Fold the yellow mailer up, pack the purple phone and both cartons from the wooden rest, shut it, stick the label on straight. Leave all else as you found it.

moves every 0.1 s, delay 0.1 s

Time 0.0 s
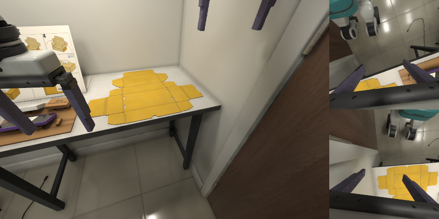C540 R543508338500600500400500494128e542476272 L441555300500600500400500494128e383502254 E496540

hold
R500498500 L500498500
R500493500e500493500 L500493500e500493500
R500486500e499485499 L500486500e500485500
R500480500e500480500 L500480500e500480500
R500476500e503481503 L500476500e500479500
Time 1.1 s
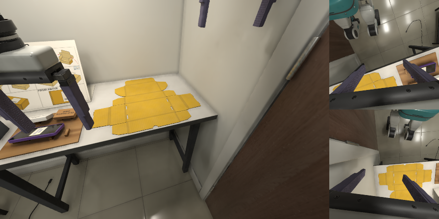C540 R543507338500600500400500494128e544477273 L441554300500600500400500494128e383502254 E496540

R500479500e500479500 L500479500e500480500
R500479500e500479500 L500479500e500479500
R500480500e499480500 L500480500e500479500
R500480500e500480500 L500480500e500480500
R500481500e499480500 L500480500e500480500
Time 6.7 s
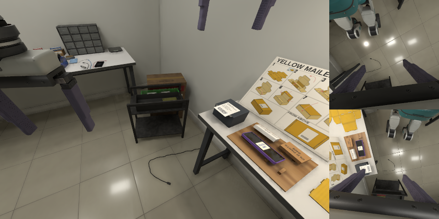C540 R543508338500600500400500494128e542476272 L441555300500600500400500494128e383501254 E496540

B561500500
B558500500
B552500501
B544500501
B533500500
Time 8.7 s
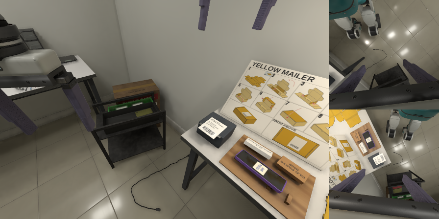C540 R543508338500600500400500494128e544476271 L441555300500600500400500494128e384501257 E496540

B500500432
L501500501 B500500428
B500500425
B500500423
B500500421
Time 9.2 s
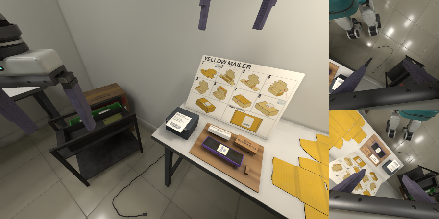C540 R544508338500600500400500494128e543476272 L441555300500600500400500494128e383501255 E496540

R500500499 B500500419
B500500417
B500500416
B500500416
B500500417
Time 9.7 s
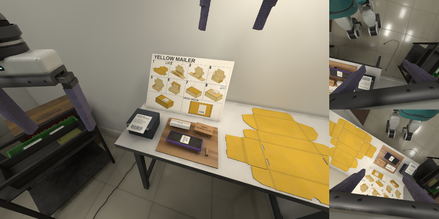C540 R544508338500600500400500494128e542476271 L441555300500600500400500494128e383501255 E496540

B500500417
B500500417
B500500419
B500500421
B500500423
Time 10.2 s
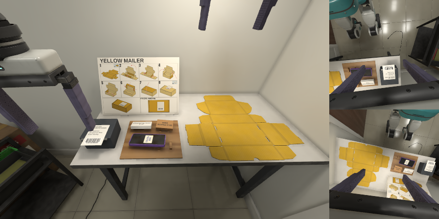C540 R544508338500600500400500494128e542476271 L441555300500600500400500494128e383501255 E496540

B500500425
B500500428
B500500431
B500500435
B500500440
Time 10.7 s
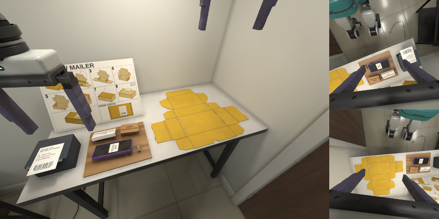C540 R544508338500600500400500494128e542476271 L441555300500600500400500494128e383501255 E496540

B500500444
L499500499 B500500448
B500500453
R499500500 B500500458
B500500464
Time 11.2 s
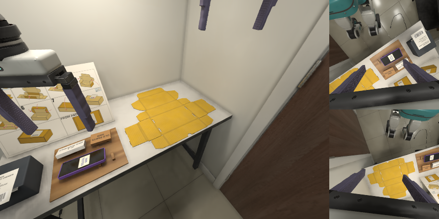C540 R544508338500600500400500494128e542476271 L441555300500600500400500494128e383501254 E496540

B500500470
B500500475
B500500481
B500500487
R499500501 L499500500 B500500493
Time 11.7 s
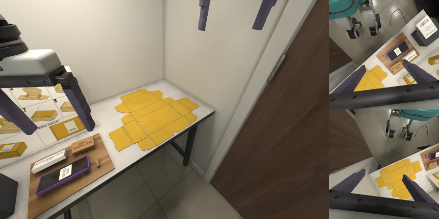C540 R543508338500600500400500494128e542476272 L441555300500600500400500494128e383501254 E496540

hold
hold
hold
hold
E501501
E514510
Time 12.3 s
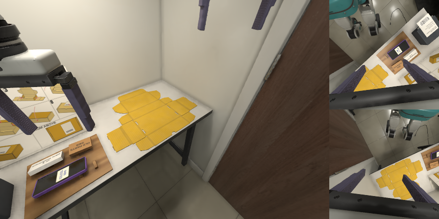C540 R543508338500600500400500494128e542476272 L441555300500600500400500494128e383501254 E496540

E535524
E551535
E548533
hold
hold
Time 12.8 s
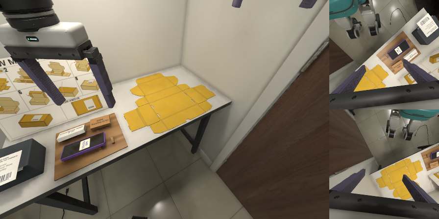C547 R562506331500600500401500511128e550473266 L454553312500600500401500511128e389499276 E506547

hold
hold
hold
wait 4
R501500501501501501500
R503500503
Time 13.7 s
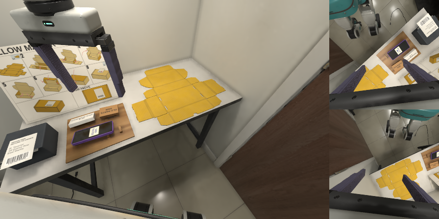C548 R567505329500600500401500516128e551473264 L458552314500600500401500516128e391498282 E509549

R504500504502502501500e501502503
R504500505502503502500e500503503
R505499506503503502500e501502504
R507499508503503503500e503503504
R508499509504504503500e504503504
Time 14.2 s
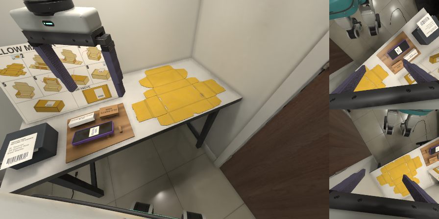C548 R569505332496600505402496521128e552474266 L458552314500600500401500516128e392498282 E509549

R509498510505505503500e503503504
R509497510505505502500e503504504
R510496512506504502500e503504505
R511495513507504502500e503505505
R512494514508505502500e504505505
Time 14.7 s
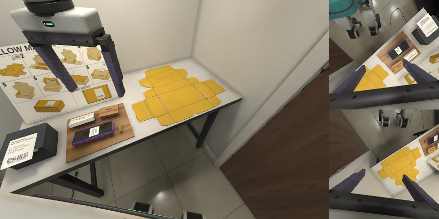C548 R574503338492599515405488528128e554476268 L458552314500600500401500516128e391498282 E509549

R512492515508505502500e504506506
R512491515508504501500e503506507
R512490516509504500500e502506506
R511489516510503500500e503506505
R510488516510503499500e503507506
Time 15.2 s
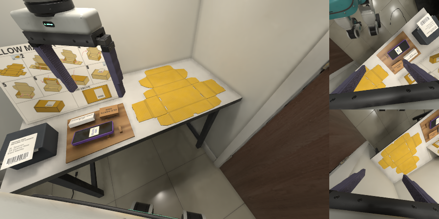C548 R581498346492595531408482533128e557479272 L458552314500600500401500516128e391498282 E509549

R509487517509502498500e504507506
R506487517509501497500e502507507
R505486517510500497500e500508507
R502486517510499496500e501509507
R500488517509499495500e500509508
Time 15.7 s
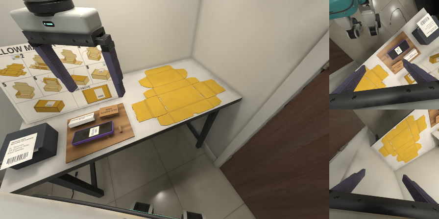C548 R585491355498588548407480532128e559483275 L458552314500600500401500516128e392498282 E509549

R496489517508498495500e501509507
R493490517507497495500e501508507
R491493517506496494500e501509507
R488495517506495494500e500510507
R485498516505494494500e500511508
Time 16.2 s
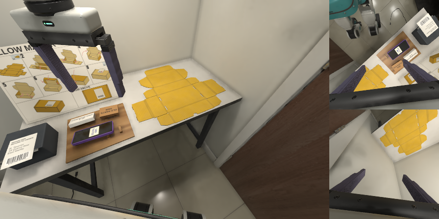C548 R582486364504581559404487525128e560487279 L458552314500600500401500516128e391498282 E509549

R483501515503494494500e500511507
R482505515502493494500e500510507
R480508515501493495500e501511505
R479512514501493495500e500511507
R480514512500493495500e499512506
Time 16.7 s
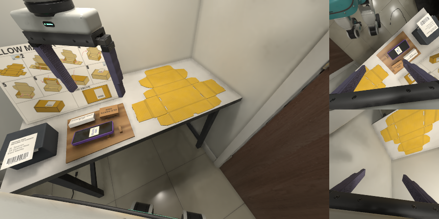C548 R572488372506578563401498513128e560493282 L458552314500600500401500516128e391498282 E509549

R479516511499493495500e499510506
R480518510498493496500e500510505
R481520509498493497500e500510506
R483521508497494497500e500509505
R484521507497495497500e500508504
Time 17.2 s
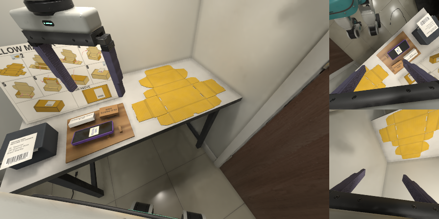C548 R561498378505579561400507500128e559498285 L458552314500600500401500516128e391498282 E509549

R485521505497495497500e500508504
R487520504497495498500e500508504
R489519503497496498500e500508504
R490517502497496499500e501506503
R491515502497497499500e501503501
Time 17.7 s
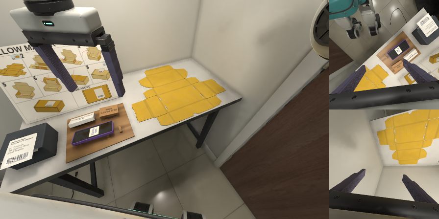C548 R553510381504583556401512490128e559504288 L458552314500600500401500516128e392498282 E509549

R494513501497498499500
R495511501498498499500
R496507501499498500500
R498504500
hold
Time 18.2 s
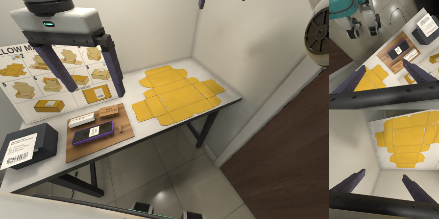C548 R550515381504585553402513486128e559505288 L458552314500600500401500516128e391498282 E509549

R500501500
hold
hold
R503503513505498498460 L495514511505502500460
R506507527511496496460 L490527521509505500460
R508510532513496495460 L490531526511507500460
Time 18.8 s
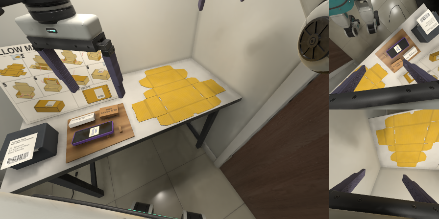C548 R551516385504582558402516485128e559508289 L457556318500600505402499518128e390499282 E509549

R508509530513495494460 L491529527513508501500
R508509528514495493460 L492527527515509501460
R507509527515495492463e514536504 L494524527515510500460
R506510525515494491500e516535503 L497521527516511500460
R505510522515493490500 L499517528517512501460
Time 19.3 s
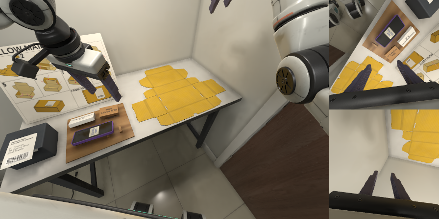C548 R556521401508563577407533482045e565525292 L453571333503595530406492534088e384509280 E509549

R504510518516493489500 L502512529518514501460
R504509515516493487500 L505508528518515502500
R503509511515493486500 L508503527520516503500e493509493
R502508507515493485500 L511498527521518503500
R500508503516492484500 L514492526521519504500
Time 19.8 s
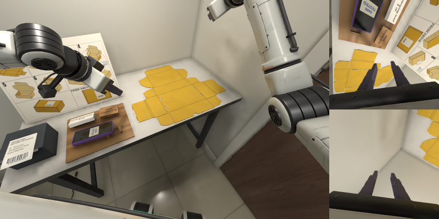C548 R558527410508533594423562485045e575549290 L456576350514578561422471555046e379517276 E509549

R499508499516492483500 L517489524521519505500
R499508494515493482500 L521485522522520506500
R497506490515493480500 L523482520523521506500
R496505486516493478500 L526480517524522508500
R495505482516493477500 L528479514525522510500
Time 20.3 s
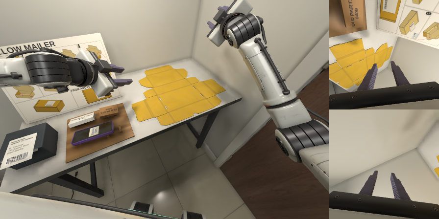C548 R556530406502506600450586496045e584563283 L467568360532553578447442562046e378521276 E509549

R494505477516494476500 L531478511526523511500e502503504
R493504474516494475500 L533479507526523512500
R491505471516494473500 L534481504526523513500
R489506468516495472500 L535484501526523514500
R487508465516495470500 L535488498526524516500
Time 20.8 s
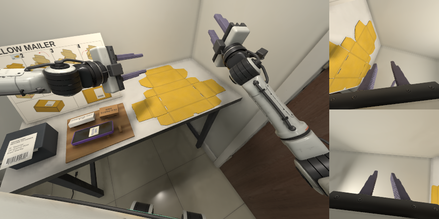C548 R551534390484477596501597524045e599577266 L487557364562523575493406534046e380524280 E509549

R487509464516496468500 L535493496526524517500
R486512463517496467500 L534499494526523518500
R485516462517496466500 L533504493526522518500
R486520462516496464500 L531510494526522519500
R487524463516497463500 L529515495525522520500
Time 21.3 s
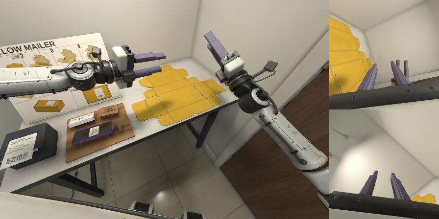C548 R543541371461468586549572549045e607583253 L504557361582516554528405485046e384529286 E509549

R488530464516497462500 L526520497524522520500
R490534466515496461500 L523524499524521520500
R495539469514496460500 L520527502522520520500
R499544471514496459500 L517529504521520521500
R505548473513495458500 L514530506519519521500
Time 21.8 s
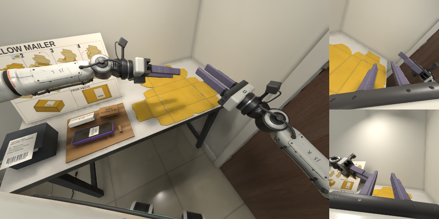C548 R538563350434489575575497566045e616584234 L517571361590534526542443429046e398541297 E509549

R512550476512495458500 L511530509518518520500
R520551479511495458500 L508530511516517519500
R526552481510494458500 L506529512514516519500
R535550484508494459500 L504527512513515519500
R542547487507495459500 L502525512511514518500
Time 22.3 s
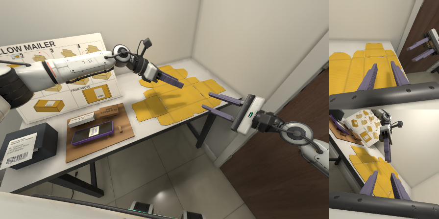C548 R548589339433525570544438565045e626574226 L522586366581557512529478407046e411541305 E509549

R548542489506495460500 L501523511509513517500
R554536491505496461500 L500521510507512517500
R559529493504496462500 L499518508505511516500
R556522494502497466500 L499515505504509514500
R535512497501498479500 L499509502502505508500
